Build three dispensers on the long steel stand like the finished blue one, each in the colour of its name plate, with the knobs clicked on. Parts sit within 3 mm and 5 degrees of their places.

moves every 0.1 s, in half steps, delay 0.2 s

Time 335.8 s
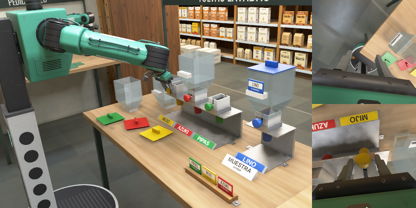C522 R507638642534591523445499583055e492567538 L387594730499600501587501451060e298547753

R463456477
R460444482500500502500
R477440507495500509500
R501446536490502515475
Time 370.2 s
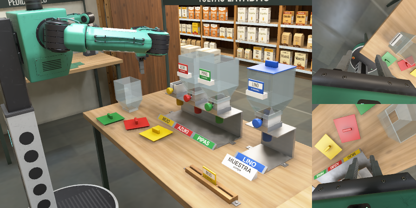C522 R468614659501600501479499598030e494557567 L387594730499600501587501451060e298547753

R444538567500462500500e473520581
R443538563500464500500e469520579
R451538550500470500500
R463532533502478500500
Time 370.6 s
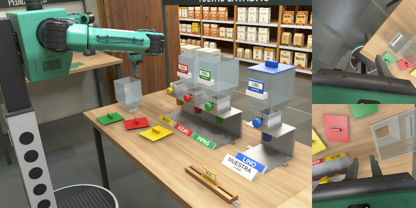C522 R460621673501600500456500590030e489561585 L387594730499600501587501451060e298547753

R479522517502488500500
hold
R498500498
hold
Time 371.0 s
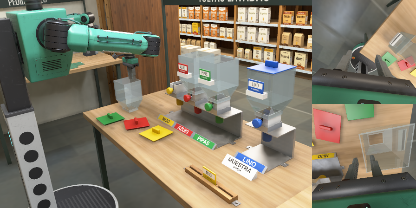C522 R452629681501600500441500581030e485564594 L387594730499600501587501451060e298547753

hold
R500498498
hold
R501498496
R501498496
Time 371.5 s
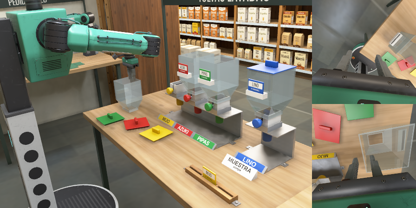C522 R452629681501600500441500581030e484565594 L387594730499600501587501451060e298547753

hold
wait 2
R499520496500500498500
R497540494
R497552494
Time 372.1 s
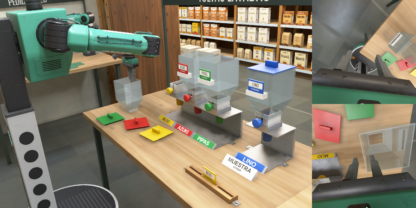C522 R452629681501600500441500581030e485565594 L387594730499600501587501451060e298547753

R499548496
R498540498
R498530498
R500514498e497502504
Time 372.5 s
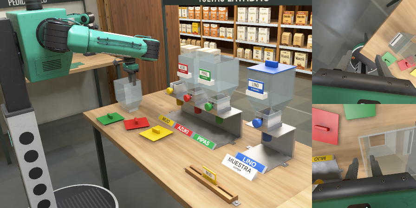C522 R452637681501600500441501581030e483570594 L387594730499600501587501451060e298547753

hold
hold
hold
hold
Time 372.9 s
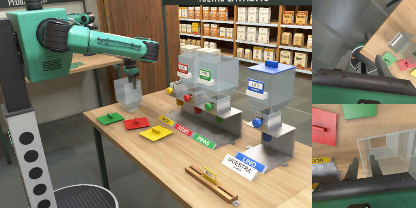C522 R452642681501600500441501581030e483571594 L387594730499600501587501451060e298547753

R501498496500500498470
hold
R498498498500500500500
R498498498
R498494498
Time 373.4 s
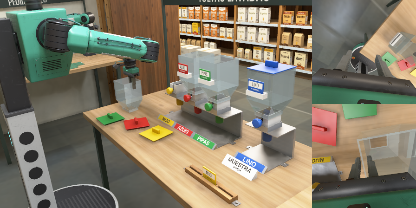C522 R452642681502600500441501581006e483571594 L387594730499600501587501451060e298547753

R501472496500492500500
R503444496500484500500
R508418497500476500500
R513404496502468502500
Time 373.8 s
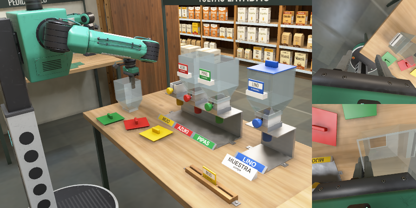C522 R452641681502600500440501580003e483570594 L387594730499600501587501451060e298547753

R523398493502464500500e520440487
R536402491502462500500e521438481
R548408486502462500500e519444476
R558416486502462502500e518452470
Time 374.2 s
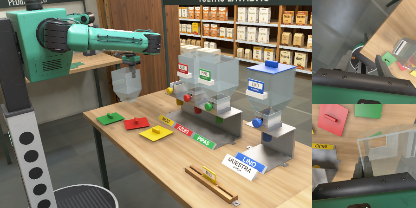C522 R455623680502600500424501565003e486560593 L387594730499600501587501451060e298547753

R569424483502462500500
R575434482502462500500
R581442481500464500500
R588448480500464500500
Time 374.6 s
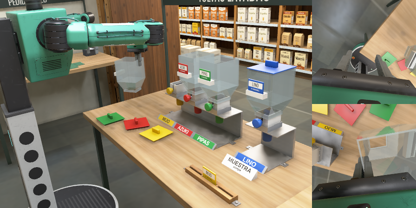C522 R466606678502600500409501541003e490549587 L387594730499600501587501451060e298547753

R590456480502462502500
R592458480502462502500
R592460478502462500500
R592458478502462500500e504478486
